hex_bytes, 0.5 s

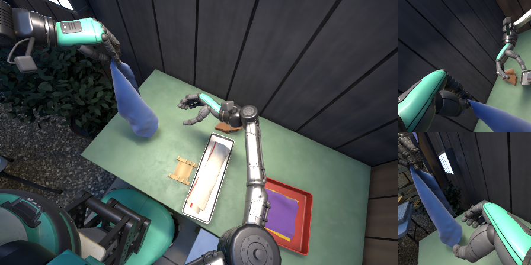R -23 534 326, -82 55 -17, -25 -7 97, 52, tips 15 13 124, 21 80 125, 4 80 125, -12 80 122, -27 83 109. L -213 378 401, 32 92 22, -86 38 -34, 0, tips 14 -41 124, 21 -49 125, 4 -47 126, -13 -47 122, -28 -49 109. Base. Camera 1560, 5 90 43, 100 -5 0

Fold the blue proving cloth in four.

686913A007F0A588AC7558008008008008008008008008008008008008008008007E67EB7CD8C85DA9B8FFF800800800800800800800800800800800800800800800800800800
